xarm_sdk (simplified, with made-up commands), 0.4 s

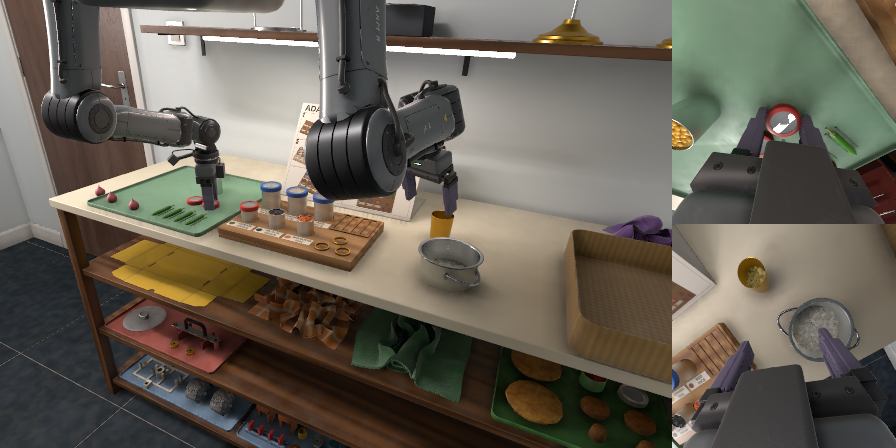R 315 -337 958, 32 -13 -94, -39 -92 0, 94. L 329 290 817, 0 0 -100, -85 -52 0, 48. Base. Camera -516 -498 1289, 82 38 -43, 43 -90 3
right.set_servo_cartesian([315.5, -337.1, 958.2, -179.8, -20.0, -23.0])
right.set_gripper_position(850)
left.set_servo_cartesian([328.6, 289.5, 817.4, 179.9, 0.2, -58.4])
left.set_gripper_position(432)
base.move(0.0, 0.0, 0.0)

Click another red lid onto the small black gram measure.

right.set_servo_cartesian([315.2, -337.4, 958.1, -179.8, -20.0, -23.0])
left.set_servo_cartesian([328.5, 289.1, 822.4, 179.9, 0.1, -58.4])
left.set_gripper_position(342)
base.move(0.1, 0.2, 0.0)
